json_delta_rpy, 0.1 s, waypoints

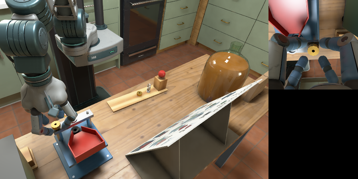R 531 -337 912, 0 0 -100, -76 -65 0, 41, tips 0 -30 158, 30 0 157, 0 30 157, -30 0 157. Base. Camera 930 -387 1354, -57 49 -66, 62 78 5

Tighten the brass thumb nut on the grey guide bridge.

{"arm": {"position": {"x": -0.1, "y": -0.5, "z": -0.2}, "rotation": {"roll": 0.2, "pitch": 0.0, "yaw": 53.8}, "thumb": {"thumb_x": 0.0, "thumb_y": -0.2, "thumb_z": -0.8}, "index": {"index_x": 0.2, "index_y": 0.0, "index_z": 0.0}, "middle": {"middle_x": 0.0, "middle_y": 0.5, "middle_z": -0.8}, "ring": {"ring_x": -0.5, "ring_y": 0.0, "ring_z": -0.7}}, "base": {"forward": 0.3, "left": 0.0, "turn_left": 0.0}}
